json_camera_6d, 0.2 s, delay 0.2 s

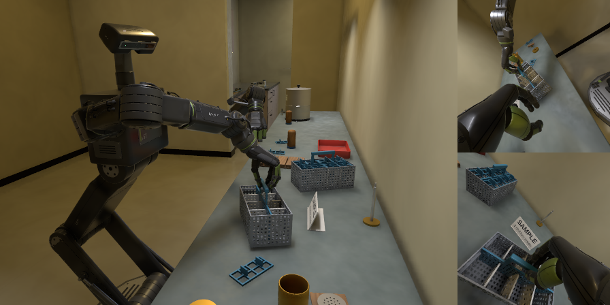R 114 99 959, 0 96 28, 99 -3 10, 7, tips 16 32 125, 23 54 126, 4 54 126, -12 55 121, -27 51 109. L 93 -23 1205, 2 96 29, 5 -29 96, 24, tips 16 -28 124, 24 -66 126, 6 -66 125, -10 -40 66, -21 -39 60. Base. Camera 530, -3 -96 -29
{"right": {"position": [0.114, 0.099, 0.959], "rotation": [-0.101, -0.280, 0.955, 0.995, -0.033, 0.096], "gripper": 0.007, "thumb": [0.016, 0.032, 0.125], "index": [0.023, 0.054, 0.126], "middle": [0.004, 0.054, 0.126], "ring": [-0.012, 0.055, 0.121], "little": [-0.027, 0.051, 0.109]}, "left": {"position": [0.093, -0.023, 1.205], "rotation": [-0.999, 0.002, 0.054, 0.051, -0.286, 0.957], "gripper": 0.024, "thumb": [0.016, -0.028, 0.124], "index": [0.024, -0.066, 0.126], "middle": [0.006, -0.066, 0.125], "ring": [-0.010, -0.040, 0.066], "little": [-0.021, -0.039, 0.060]}, "base": [0.000, 0.000, 0.000]}

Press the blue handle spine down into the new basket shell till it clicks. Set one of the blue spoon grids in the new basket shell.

{"right": {"position": [0.114, 0.093, 0.957], "rotation": [-0.101, -0.279, 0.955, 0.995, -0.035, 0.095], "gripper": 0.000, "thumb": [0.017, 0.055, 0.116], "index": [0.020, 0.038, 0.120], "middle": [0.004, 0.047, 0.122], "ring": [-0.012, 0.053, 0.120], "little": [-0.027, 0.051, 0.109]}, "left": {"position": [0.092, -0.024, 1.206], "rotation": [-0.999, 0.003, 0.054, 0.051, -0.285, 0.957], "gripper": 0.024, "thumb": [0.015, -0.028, 0.124], "index": [0.023, -0.067, 0.125], "middle": [0.006, -0.066, 0.125], "ring": [-0.010, -0.040, 0.065], "little": [-0.021, -0.039, 0.060]}, "base": [0.000, 0.000, 0.000]}
